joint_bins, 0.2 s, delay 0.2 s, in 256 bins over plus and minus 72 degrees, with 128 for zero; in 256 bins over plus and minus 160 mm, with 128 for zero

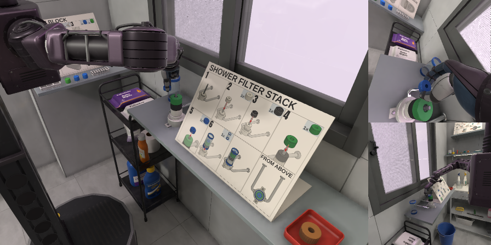R joints 105 63 -121 116 91 -34 -4, 453 -167 146, 0 0 -100, 59 81 0, 23, tips 13 17 105, 21 53 105, 6 52 105, -9 35 48, -18 34 43. Torso joints 730. Base. Camera -23 -885 587, 50 65 -58, 79 -61 -1

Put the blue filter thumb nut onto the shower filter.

124 129 132 121 139 122 109 25 128 128 128 128 128 128 128 128 128 128 128 128 128 128 128 128 128 128 128
